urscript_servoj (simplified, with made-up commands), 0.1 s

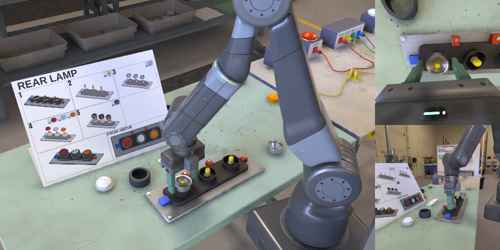R joints -57 34 115 -1 32 40, 304 253 912, 0 0 -100, 29 -96 1, 64. Torso joints 504. Base. Camera -429 561 1700, 74 -32 -60, -38 -92 2
servoj([-0.9912, 0.5937, 1.9988, -0.0091, 0.5500, 0.7065])
rq_move(108)
set_torso([0.504])
set_base([0.000, 0.000, 0.0000])

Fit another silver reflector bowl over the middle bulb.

servoj([-0.9923, 0.5742, 1.9938, -0.0090, 0.5738, 0.7072])
